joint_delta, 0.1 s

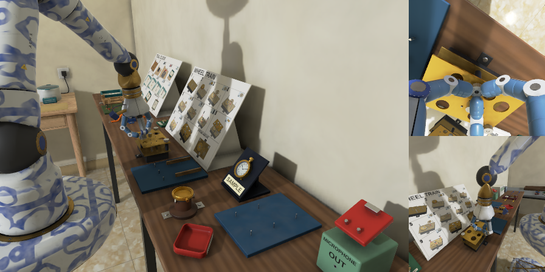R joints -75 23 -35 116 16 41 -61, 366 288 934, 10 3 -99, -4 100 2, 13, tips 0 -14 132, 13 7 132, -12 7 133. Torso joints 522. Base. Camera 189 -604 1303, 39 84 -38, 90 -43 -1

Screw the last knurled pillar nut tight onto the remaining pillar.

R452518440501543505759487t500506496i494495496m506496496 B500500500
